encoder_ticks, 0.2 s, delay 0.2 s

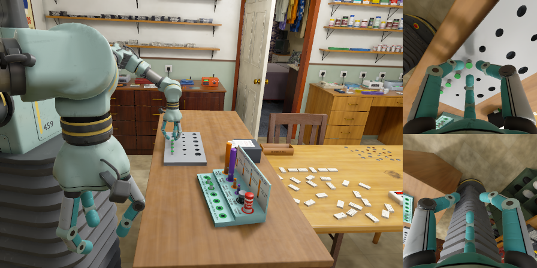R joints 134 61 -123 120 -103 104 1, 391 -321 303, 1 0 -100, -95 -32 -1, 43, tips 0 -29 147, 26 15 147, -25 15 146. L joints 64 100 -95 98 -108 68 65, 247 624 55, 1 0 -100, 5 100 0, 26, tips 0 21 146, 18 -11 147, -18 -11 146. Torso joints 478. Base. Camera 579 -617 592, -14 92 -37, 98 17 4
3568,2747,652,3415,881,3229,2059,43,0,-29,147,26,15,147,-25,15,146,2772,3191,968,3161,822,2824,2791,26,0,21,146,18,-11,147,-18,-11,146,478,0,0,2048

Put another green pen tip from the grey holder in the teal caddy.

3568,2747,652,3416,881,3230,2059,43,0,-29,147,26,15,147,-25,15,146,2770,3191,968,3164,820,2824,2796,27,0,21,146,19,-10,147,-19,-11,147,478,0,0,2048
